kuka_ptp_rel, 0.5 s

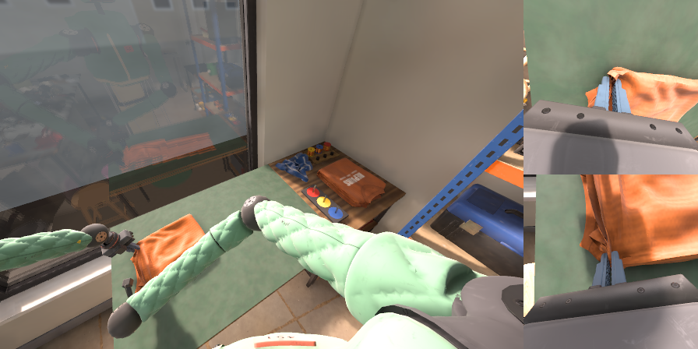R joints 56 -14 -119 88 -161 83 93, 446 394 22, 59 15 -79, 46 -87 18, 5. L joints 74 66 -120 94 -89 31 52, 647 496 18, 13 -27 -95, 44 -85 30, 8. Torso joints 915. Base. Head -12 43. Camera 143 -7 879, 71 -15 -69, -20 -98 1

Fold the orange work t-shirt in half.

R: PTP_REL {A1 0.29, A2 0.14, A3 0.71, A4 0.56, A5 0.08, A6 -0.42, A7 0.04}
R: GRIP(21.1)
L: PTP_REL {A1 0.03, A2 0.03, A3 -0.02, A4 0.07, A5 -0.10, A6 -0.01, A7 0.09}
L: GRIP(8.2)
